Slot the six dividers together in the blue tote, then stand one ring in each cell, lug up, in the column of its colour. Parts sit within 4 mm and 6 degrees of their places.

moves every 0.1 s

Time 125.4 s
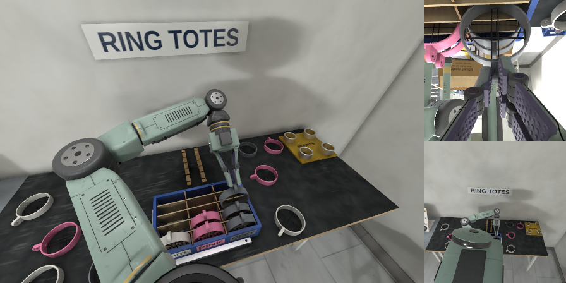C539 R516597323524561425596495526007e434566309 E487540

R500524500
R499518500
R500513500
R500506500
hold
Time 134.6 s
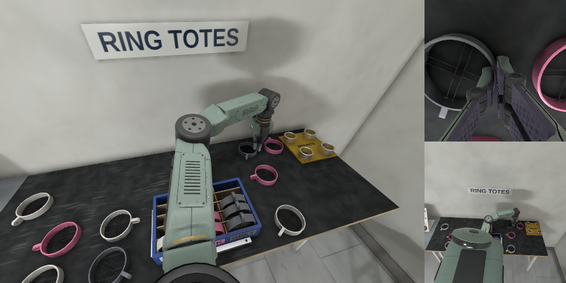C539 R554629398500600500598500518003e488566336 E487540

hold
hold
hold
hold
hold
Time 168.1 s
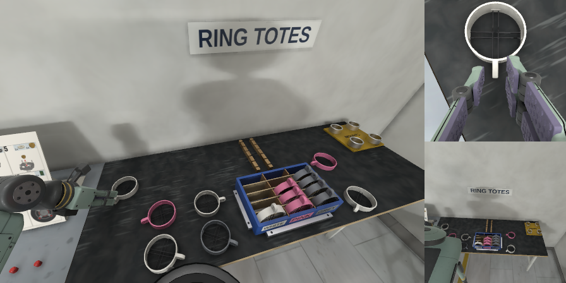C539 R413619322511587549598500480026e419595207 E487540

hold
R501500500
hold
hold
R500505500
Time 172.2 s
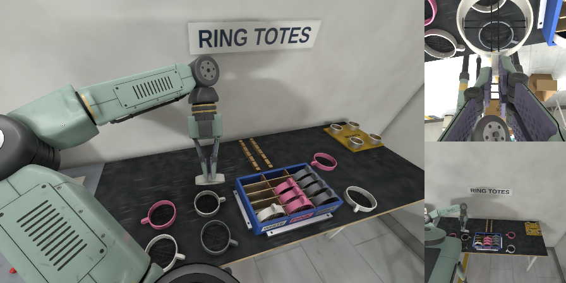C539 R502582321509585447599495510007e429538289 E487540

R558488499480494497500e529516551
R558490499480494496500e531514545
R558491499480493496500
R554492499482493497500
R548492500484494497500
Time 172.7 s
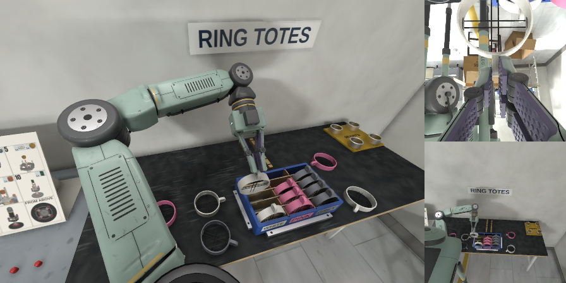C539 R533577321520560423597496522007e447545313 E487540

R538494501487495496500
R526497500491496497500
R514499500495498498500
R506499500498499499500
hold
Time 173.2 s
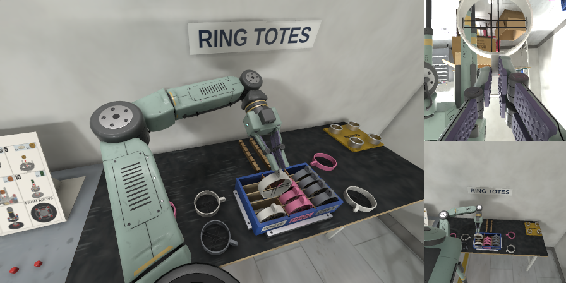C539 R543575321525550417596495526007e454549320 E487540

hold
hold
R500512501
R499524501
R499534500
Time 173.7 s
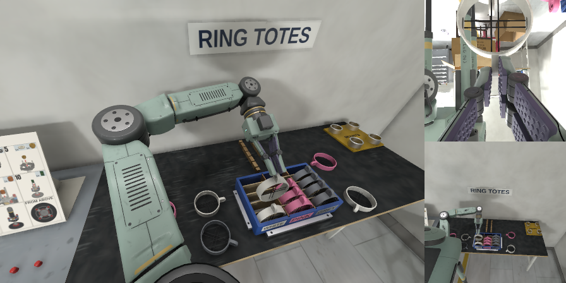C539 R543582322525550417596495527007e453552320 E487540

R500539500500500499500
R500538500
R500533500
R500528500
R500524500
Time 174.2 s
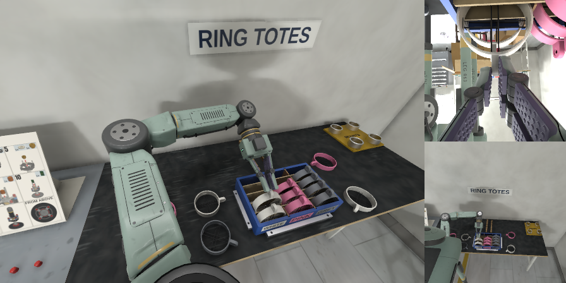C539 R543600322526549417596494526007e452562323 E487540

R500519500
R500513500
hold
hold
hold
R500501500500500500519
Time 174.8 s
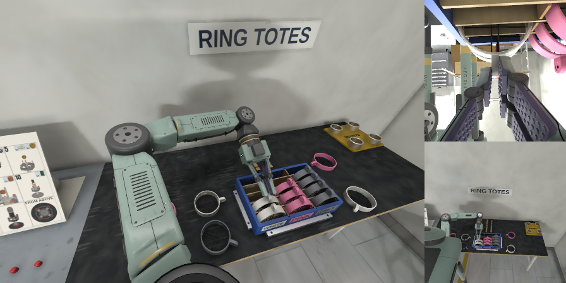C539 R543605321526549417596494527007e452565323 E487540

hold
hold
hold
hold
hold
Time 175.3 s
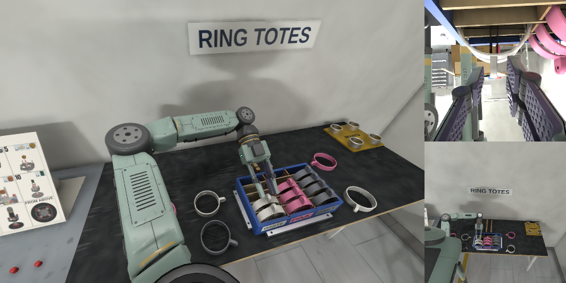C539 R543605321526549417596494527026e452565323 E487540

R499495501
R500486501
R498476501502503501500
R495467501503509501500
R489473502505517501500e518481505
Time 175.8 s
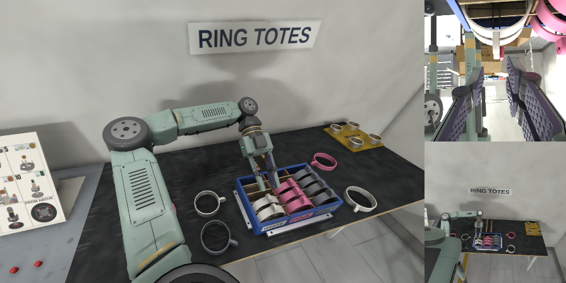C539 R542595322521551417598494521026e454559323 E487540

R483489504508526501500e523486508
R479504505511532500500e525493510
R479512506511534499500e523489507
R479516506511534498500e521475501
R478518506511534497500e516473497
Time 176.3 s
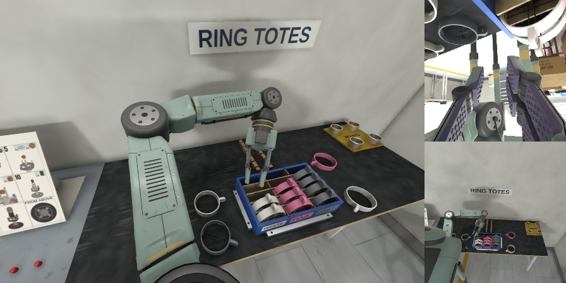C539 R531596324478566428594495466026e465551326 E487540

R478521507511534496500e507483496
R479525507510533495500
R481527507509532494500e492505499
R481529507509531492500e489495493
R483527506507529492500e486493491
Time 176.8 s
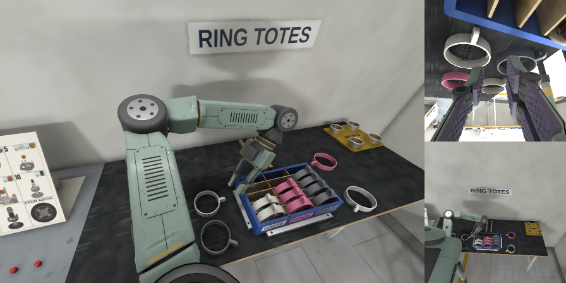C539 R520610328452580465557498418026e464547324 E487540

R485525505505525493500
R489521504504520494500
R492515503503514496500
R496507501502508497500
R499503500
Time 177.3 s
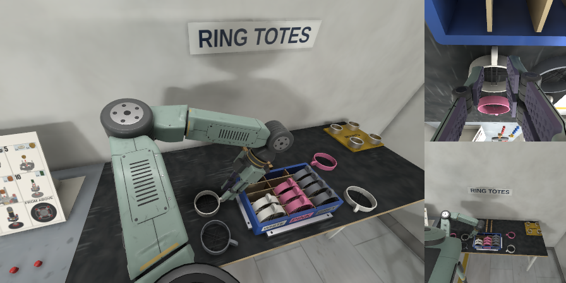C539 R515619330451586487526500404026e457549322 E487540

hold
R500500500
hold
R500503500
R499508500
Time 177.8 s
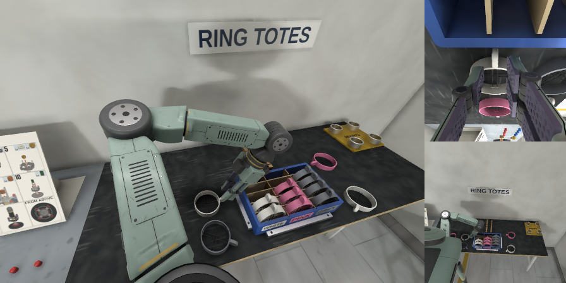C539 R515620330452587487526500403026e457549322 E487540

R499513500
R499516500
R499516500
R499513500
R500508500
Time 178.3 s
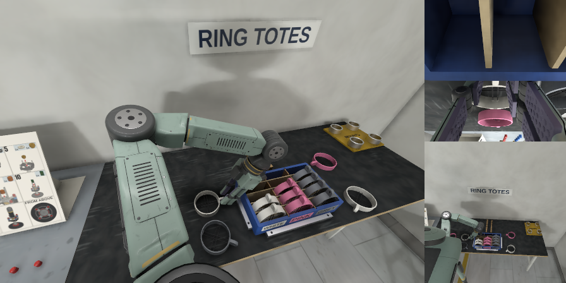C539 R514628330452587487526500404026e457553323 E487540

R500503500
hold
hold
R500500500500500500474
hold
hold
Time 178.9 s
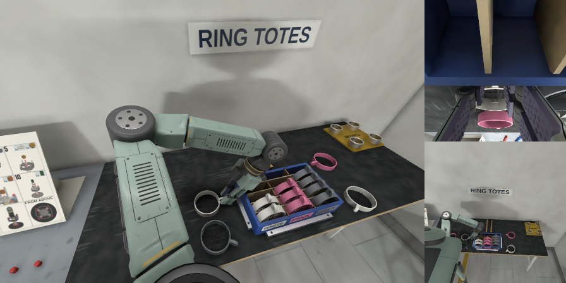C539 R514629330452587487526500404017e457553323 E487540

hold
hold
hold
hold
hold
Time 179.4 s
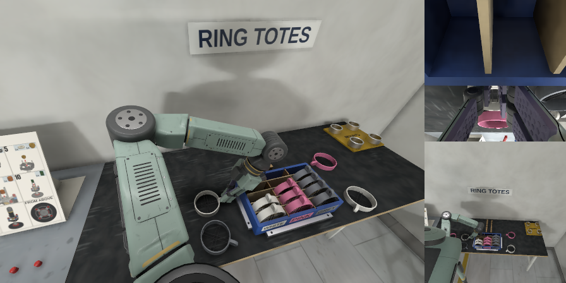C539 R514629330452587487526500404008e457553323 E487540

R500495500
R500486500
R502474500500503497500
R505462501502509492500
R509455501503515486500
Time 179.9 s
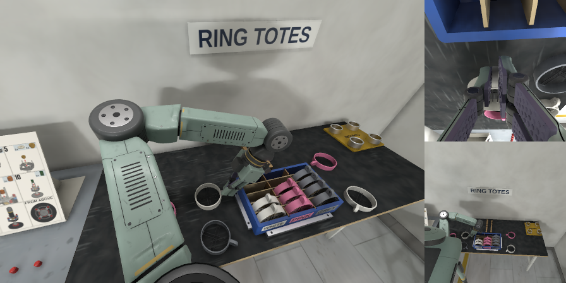C539 R515615330458591493517501402007e454548319 E487540

R512454501502520482500
R513456501501523479500
R513461501499523478500
R514464501497523477500e474517486
R515469501496523478500e480514488
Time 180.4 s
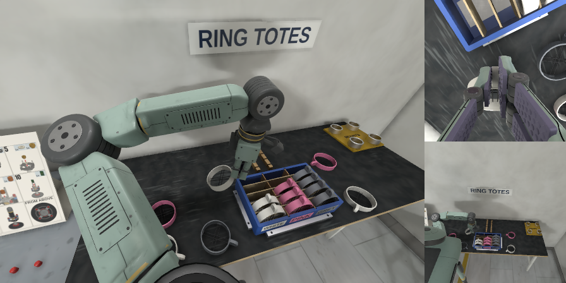C539 R523594330497600503476502403007e440551309 E487540

R515472501494523478500e485523495
R514475500492523479500
R514477500490524479500e496526505
R514481499489523481500e501517506
R514483499487522482500e508522513
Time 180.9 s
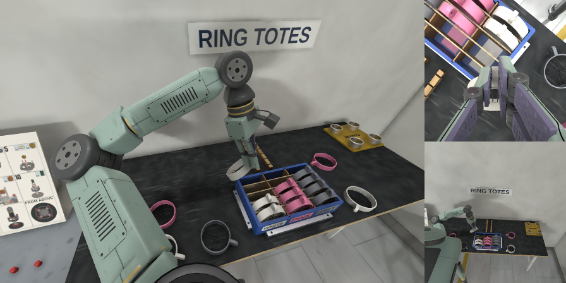C539 R530582330529594483441504419007e436562310 E487540

R513487499486521483500
R512490499484522485500
R512493499484522487500e520514518
R512494498483521488500e522508517
R511495498482520490500e525507518
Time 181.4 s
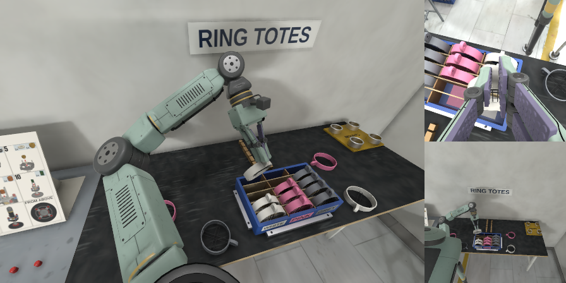C539 R537576330538571440413505451007e445573320 E487540

R510498499482519492500e526505517
R509499499484517494500e525507515
R507499499488513496500
R504499500492509497500
R502500500495505499500
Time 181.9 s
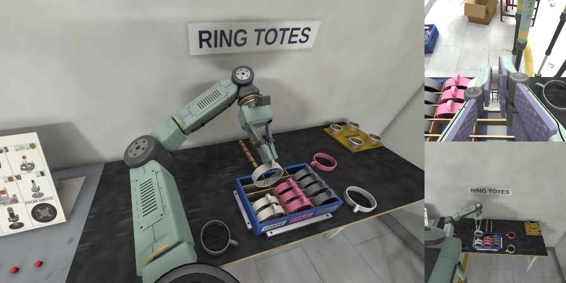C539 R540576330526551418404504472007e458578328 E487540

hold
hold
hold
R500511499500500499500e494500497
R500524499e490501495
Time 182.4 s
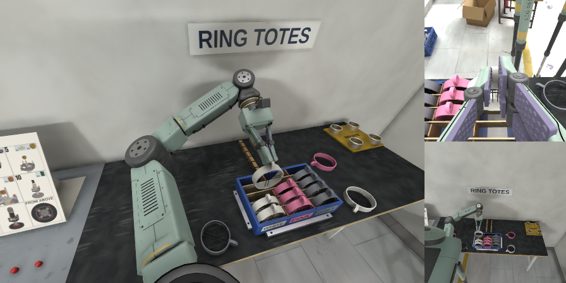C539 R540579329525550417404504473007e458578328 E487540

R500536500
R500541500500500499500
R500539500e495517497
R500533500e492499496
R500528500e494498497
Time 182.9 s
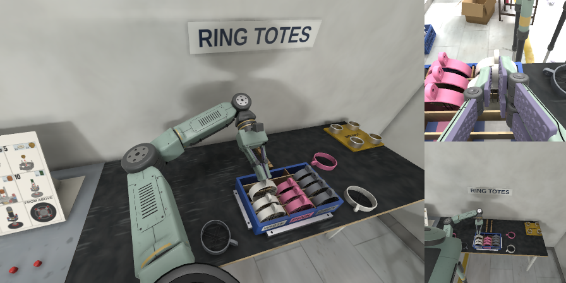C539 R541597329526549417404505473007e455583326 E487540

R500525500
R500519500
R500513500
R500506500
R500502500
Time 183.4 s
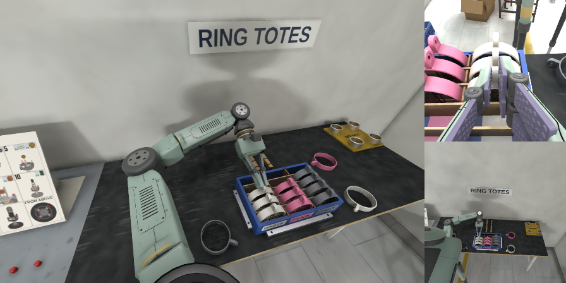C539 R541605329526549417404505473007e454587325 E487540

hold
hold
R500501500500500500518
hold
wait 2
R500499500
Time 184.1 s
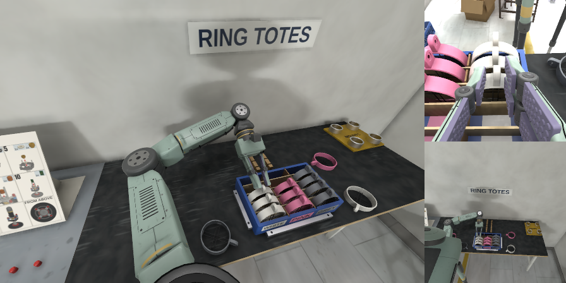C539 R541605329526549417404505473026e454587325 E487540

hold
R500494500
R500485500
R502471501500499500500
R505458503501497501500e503474503
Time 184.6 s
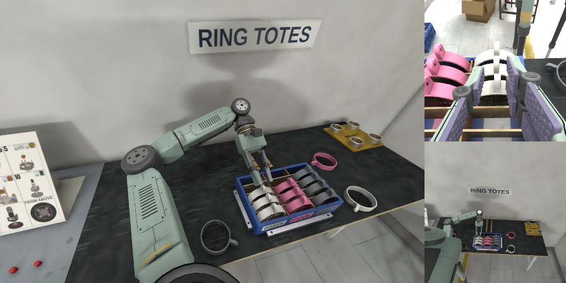C539 R541598329526549417404505473026e454584326 E487540

R516456509502490501500e503468502
R532464519504480502500
R545478526506473503500
R550493529506470504500
R552504532506467505500
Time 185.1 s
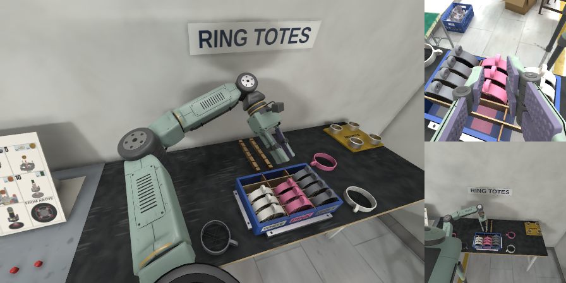C539 R558584340550557435420504441026e457570327 E487540

R552513532506467506500e505479499
R551520531505468507500e509477500
R550525531504468507500e513477501
R548530531503468507500e518476502
R546535529502469507500e525474503
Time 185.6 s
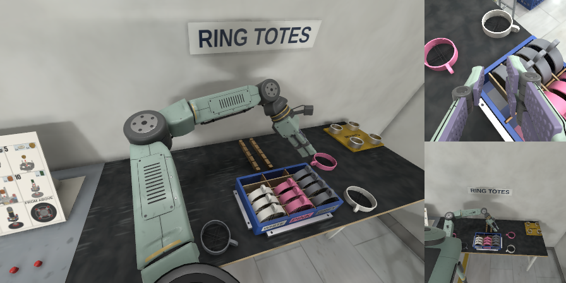C539 R586594357568569476466502406026e465558328 E487540

R542538526501472506500e531474503
R539539525501473506500e539475503
R537539525501474506500e543485505
R532535521500478505500e542492505
R525529516499483504500e535499505
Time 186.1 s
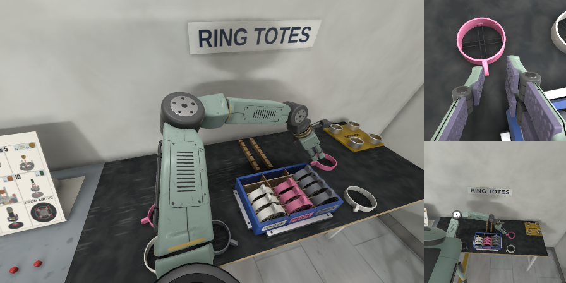C539 R606613370563577507511500401026e486549331 E487540

R516520511500488503500e524501503
R509513506501492502500
hold
R500502501500499500500
hold
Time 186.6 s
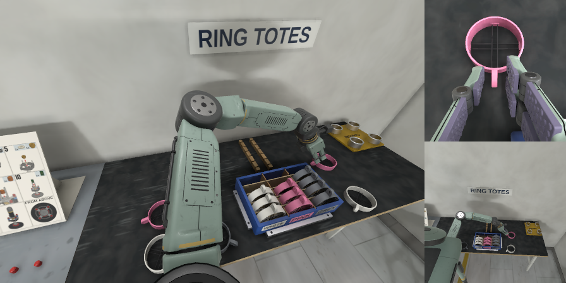C539 R611619373560579515523500403026e493549332 E487540

hold
R500505500
R500511500
R500517500
R500518500500501500500
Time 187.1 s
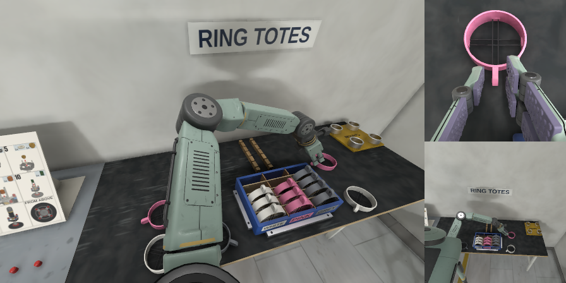C539 R611623373560579514523500403026e493551333 E487540

R500515499
R500510500
R500505500
hold
hold
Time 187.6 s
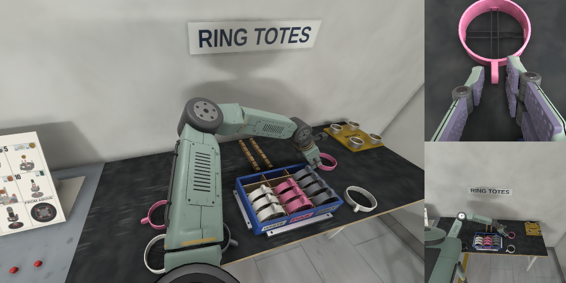C539 R611628373560579514523500403026e493553334 E487540

R500500500500500500474
hold
hold
hold
hold
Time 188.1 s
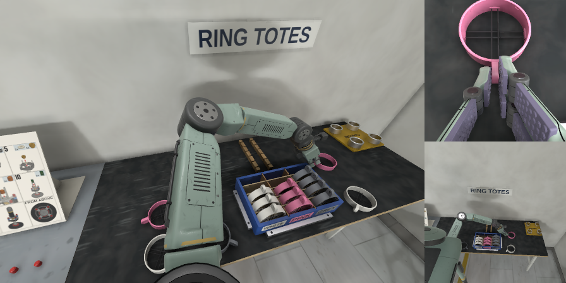C539 R611628373560579514523500403008e493553334 E487540

hold
hold
hold
R500498500
R500490500
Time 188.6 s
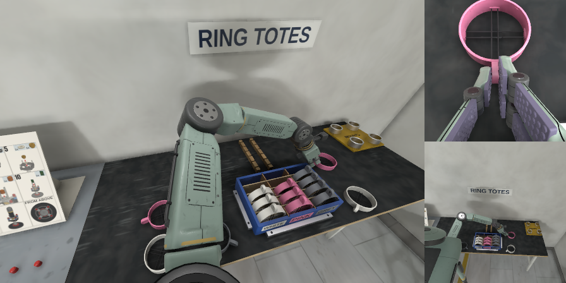C539 R611628373560579514523500403007e493553334 E487540

R499479499500499501500
R493465496498493507500e499479493
R485454492495487513500e501476491
R477450489493481518500e506476491
R473452487490478521500e513482493
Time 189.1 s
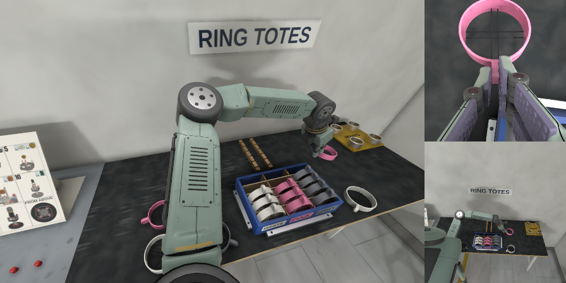C539 R603607370540590518543499410007e494543330 E487540

R472457486487476522500e519490496
R471461485485475521500e523498499
R471466484483475520500e524507502
R472470484481476518500e524508502
R472474484479475516500
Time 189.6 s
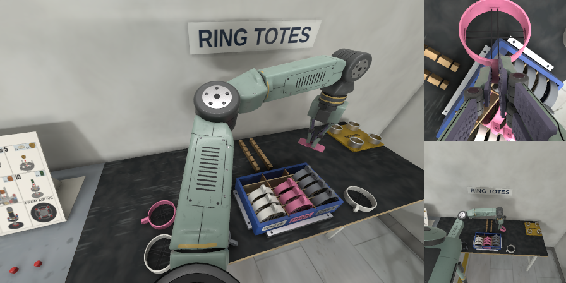C539 R588587361503600496579496439007e504542329 E487540

R472478484479475515500
R473482484478476513500
R473485484477476510500
R474488484476476508500
R474491484476476506500e481507505
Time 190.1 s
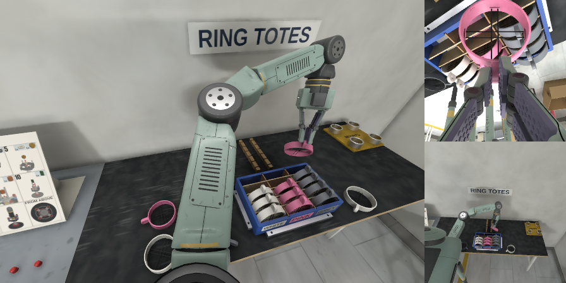C539 R574578352496589455598495481007e505543330 E487540

R475494485476476503500e470508505
R476496485476477501500e462511505
R478498487477479500500
R481499489480481499500
R486500492486486498500
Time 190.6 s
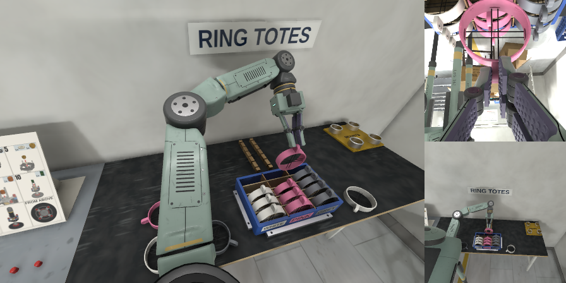C539 R563577345518566427598496521007e486549331 E487540

R491500495491491498500
R496500497495495499500
R499500499
hold
hold
R500511500
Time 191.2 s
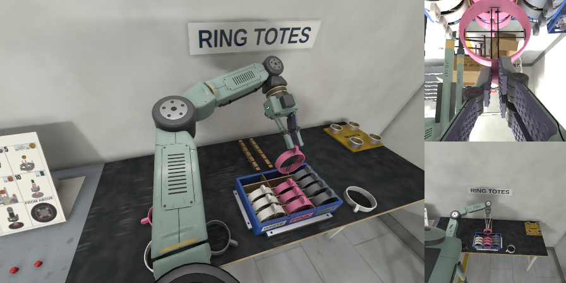C539 R562577344524561425596496527007e480551331 E487540

R500524500
R500535500500500499500
R500539500
R500537500500500499500
R500533500
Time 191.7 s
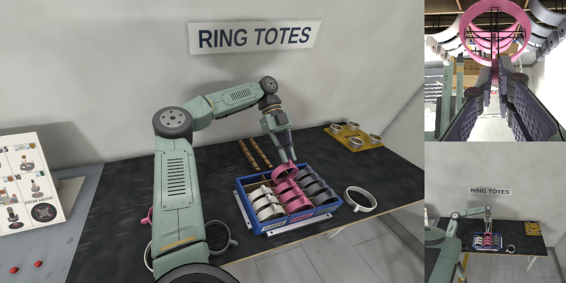C539 R562594344525561425596494527007e477560333 E487540

R500529500
R500524500
R500518500
R500513500
hold
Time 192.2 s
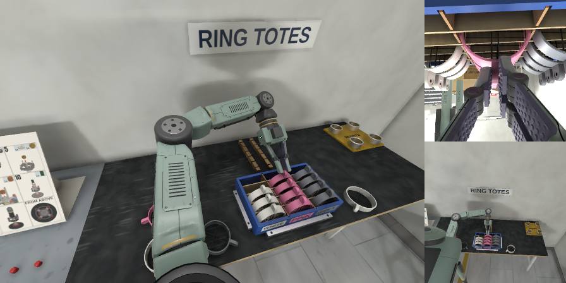C539 R562606344525561425596494527007e476566334 E487540

R500502500
hold
hold
R500501500500500500518
hold
hold
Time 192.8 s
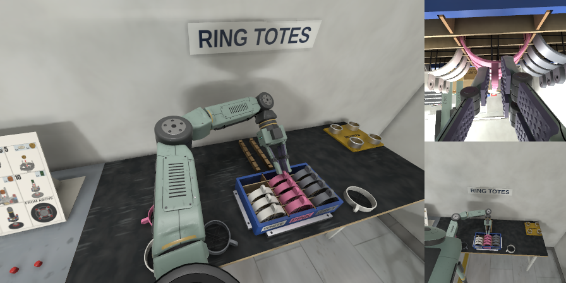C539 R562607344525561425596494527017e476566334 E487540

hold
hold
hold
R500494500
R500485500
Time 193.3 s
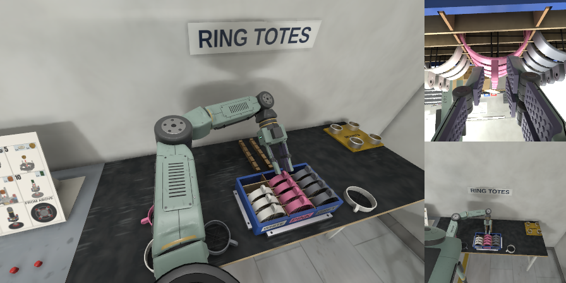C539 R562605344525561425596494527026e476565334 E487540

R504474499503502501500
R510464496508505502500
R520465491515510502500
R529476487522515503500
R536488484526518503500
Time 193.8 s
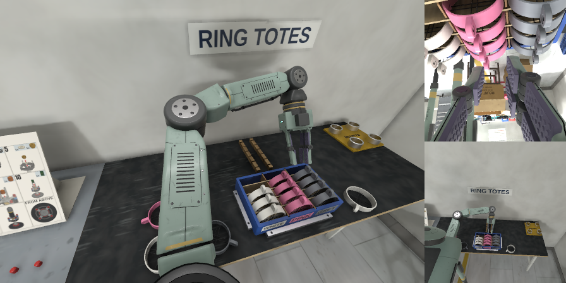C539 R572590340510580440600494508026e486551332 E487540

R537497484528518501500
R538503484529518498500e528483494
R539507484529518496500e526498499
R539513485528517495500e523507502
R539518485528518493500e522509503
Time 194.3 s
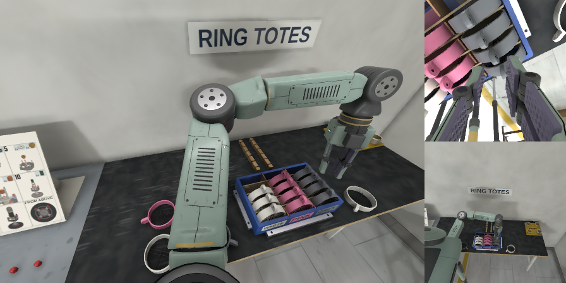C539 R593593332501599489596496471026e502544330 E487540

R538522485527517491500e519513504
R538526485526517489500e517512503
R539531485525517488500e516508501
R537534485524516487500
R536536485522515486500
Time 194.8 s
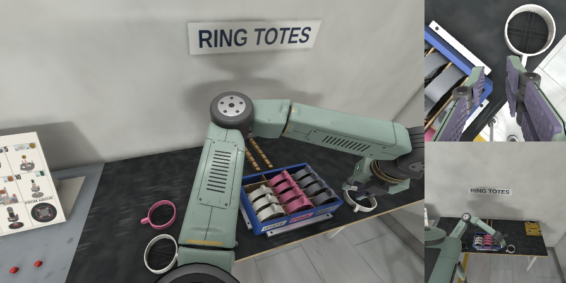C539 R612607325521594529583499444026e512549331 E487540

R532533487518513486500
R525527489514511488500
R516519492509508491500
R508512496505505495500
R503506499
